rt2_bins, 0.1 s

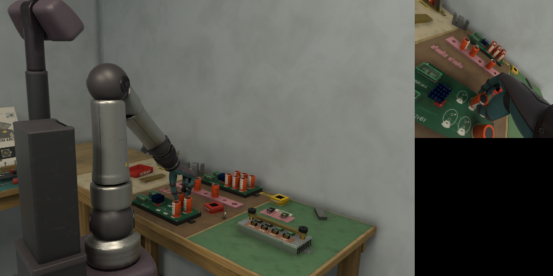R 411 204 68, 1 2 -100, 99 16 1, 21, tips 14 28 124, 24 65 126, 5 63 125, -10 43 56, -22 41 51. Base. Camera -333 -884 574, 60 77 -22, 79 -62 2

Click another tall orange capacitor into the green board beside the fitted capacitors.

0 128 128 126 128 128 128 239 128 128 128 128 128 128 128 128 128 128 128 128 128 128 128 128 128 128
